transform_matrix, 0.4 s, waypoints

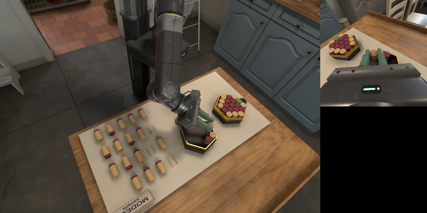R 540 -342 98, 80 34 -49, 39 -92 0, 22. Base. Camera 565 -695 632, -32 45 -83, 77 63 4
matrix: 0.453 0.390 0.802 0.540 0.194 -0.921 0.338 -0.342 0.870 0.002 -0.493 0.098; gripper: 0.022
base: 0.000 0.000 0.000

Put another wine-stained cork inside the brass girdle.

matrix: 0.452 0.389 0.803 0.542 0.192 -0.921 0.338 -0.342 0.871 0.001 -0.491 0.073; gripper: 0.032
